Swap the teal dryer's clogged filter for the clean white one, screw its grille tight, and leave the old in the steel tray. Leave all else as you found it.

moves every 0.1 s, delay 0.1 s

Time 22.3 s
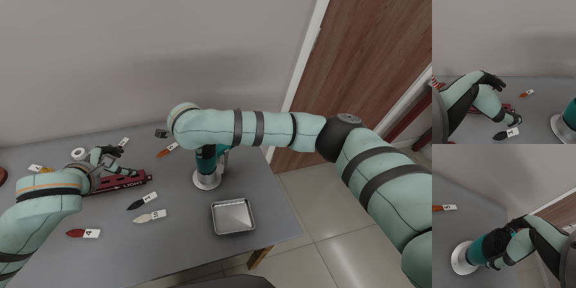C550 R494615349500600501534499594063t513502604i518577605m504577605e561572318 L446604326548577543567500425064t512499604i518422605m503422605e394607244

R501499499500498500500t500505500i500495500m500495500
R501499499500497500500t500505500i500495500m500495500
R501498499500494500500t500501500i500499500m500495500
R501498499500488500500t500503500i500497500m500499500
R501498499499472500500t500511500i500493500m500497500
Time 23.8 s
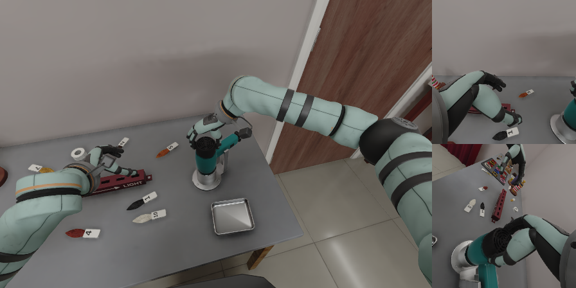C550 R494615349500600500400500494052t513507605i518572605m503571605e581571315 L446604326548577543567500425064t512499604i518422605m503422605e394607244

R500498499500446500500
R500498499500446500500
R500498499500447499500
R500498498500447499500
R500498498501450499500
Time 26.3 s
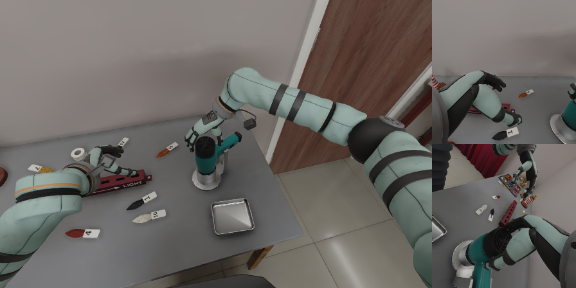C550 R494615349502600500401502488070t513498605i518580605m503580605e576572316 L446604326548577543567500425064t512499604i518422605m503422605e394607244

R500499498500554501500
R500498498500554501500
R500498499501555501500
R499498500501555501500
R499498500501555500500
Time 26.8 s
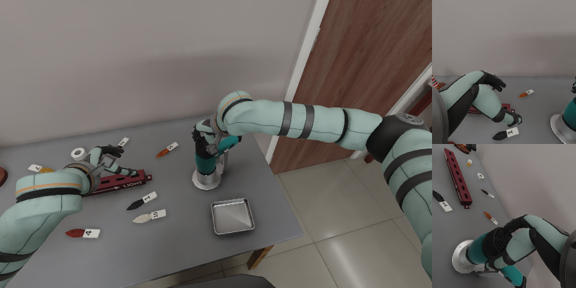C550 R494615349500600499440501580070t513498605i518580605m503580605e583569315 L446604326548577543567500425064t512499604i518422605m503422605e394607244

R500498500501555499500
R500498500500555499500
R500498499500552499500
R500498499501532499500
hold
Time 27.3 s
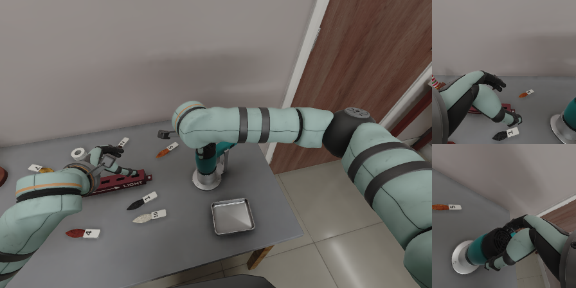C550 R494615349499600500532500595070t513498605i518580605m503580605e563569319 L446604326548577543567500425064t512499604i518422605m503422605e394607244

hold
hold
hold
R501498499500499500500t500502500i500497500m500498500
R501499499500498500500t500505500i500495500m500495500
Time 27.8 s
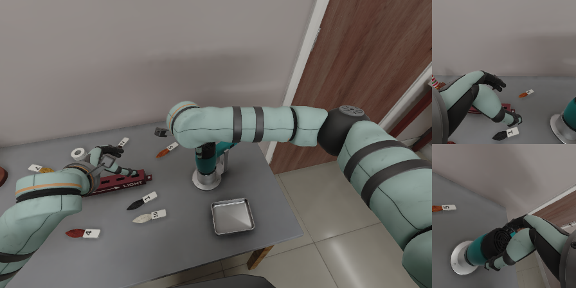C550 R494615349500600500535500594069t513498605i518580605m503580605e560569320 L446604326548577543567500425064t512499604i518422605m503422605e394607244

R501499499500498500500
R501498499500498500500t500504500i500495500m500495500
R501498499500497500500t500504500i500495500m500495500
R501499499500497500500t500504500i500495500m500495500
R501499499500494500500t500504500i500495500m500495500
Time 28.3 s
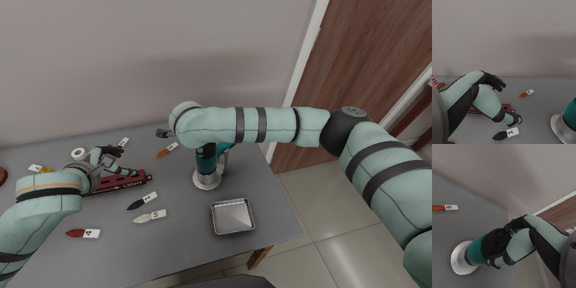C550 R494615349500600500531500595057t513504605i518573605m503573606e561569319 L446604326548577543567500425064t512499604i518422605m503422605e394607244

R500498499500488500500t499500500i500499500m500500499
R500499498500472500500t499510500i500494500m500498499
R501499498500455500500t500520498i499488499m500495499
R501498499500448501500t501526497i499483499m500491499
R501498499500447501500i499483498
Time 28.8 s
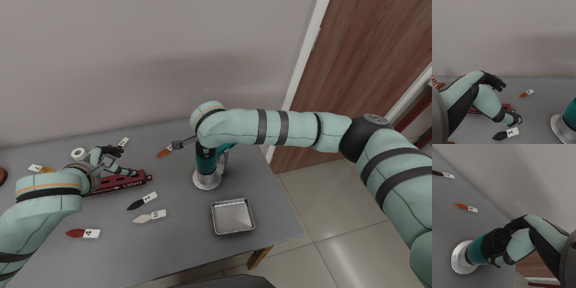C550 R494615349501600500479500598053t513507605i518572605m503572605e571572317 L446604326548577543567500425064t512499604i518422605m503422605e394607244

R501498499500446500500t501525496i500481498m501489499
R501498499500446500500
R501498499499447501500
R501498499499447501500
R500498499499447500500
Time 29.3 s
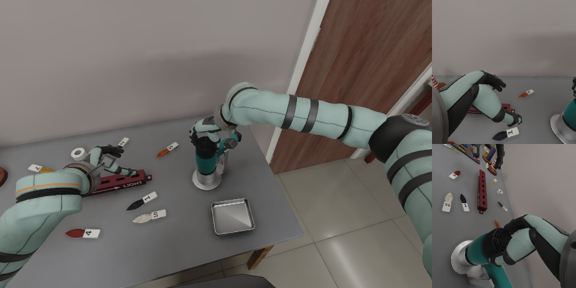C550 R494615349501600500406501534052t513507605i518572605m503571605e584569315 L446604326548577543567500425064t512499604i518422605m503422605e394607244

R500498499500446500500
R500498499500446500500
R500498499500446500500
R500498499500446500500
R500498498500447500500
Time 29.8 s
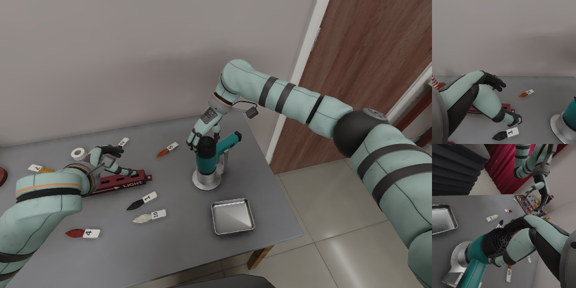C550 R494614349499600500422499437052t513507605i518571605m503571605e568569318 L446604326548577543567500425064t512499604i518422605m503422605e394607244

R500498498501446499500
R500498498501450499500
R500498499501469499500
hold
hold
